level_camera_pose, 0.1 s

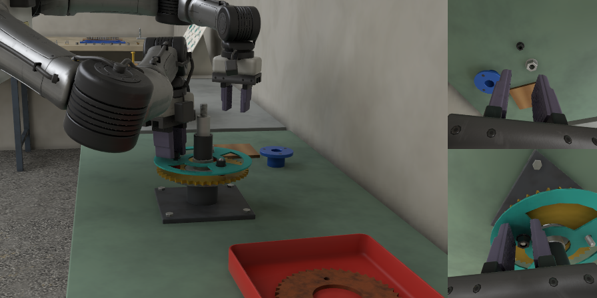R -92 307 1097, 6 100 -4, 58 0 82, 23. L 33 256 1288, 0 100 0, -95 0 32, 30. Base. Camera 418, 1 27 96, 100 -3 0
R477577524506600496558500582023 L508564572500600500405500532030 B500500500

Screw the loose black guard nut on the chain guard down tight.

R476577523507600499514500599023
